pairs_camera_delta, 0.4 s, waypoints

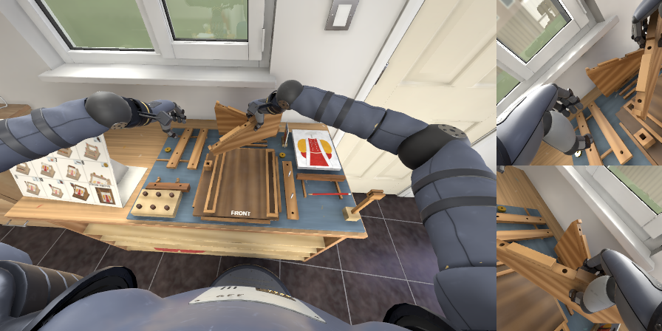R 23 -154 638, -11 54 84, -51 -75 42, 12, tips 17 33 123, 21 61 125, 4 61 124, -12 60 121, -27 61 109. L -235 -127 556, 6 39 92, -22 90 -37, 46, tips 15 -16 124, 21 -77 125, 4 -77 125, -12 -77 122, -28 -80 109. Base. Head 6 52. Camera 1378, 0 -61 -79

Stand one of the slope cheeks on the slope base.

R: position x=+39 y=+34 z=-41 rotation rx=+7.9 ry=-17.1 rz=-17.6 grip=-12 thumb thumb_x=+0 thumb_y=+23 thumb_z=-9 index index_x=-1 index_y=-14 index_z=-5 middle middle_x=+0 middle_y=-5 middle_z=-2 ring ring_x=+0 ring_y=-4 ring_z=-1 little little_x=+0 little_y=+0 little_z=+0 | L: position x=+74 y=-55 z=+56 rotation rx=-6.7 ry=-5.5 rz=-1.8 grip=+1 thumb thumb_x=+0 thumb_y=+0 thumb_z=+0 index index_x=+0 index_y=+0 index_z=+0 middle middle_x=+0 middle_y=+0 middle_z=+0 ring ring_x=+0 ring_y=+0 ring_z=+0 little little_x=+0 little_y=+0 little_z=+0 | base forward=+0 left=+0 turn_left=+0.0
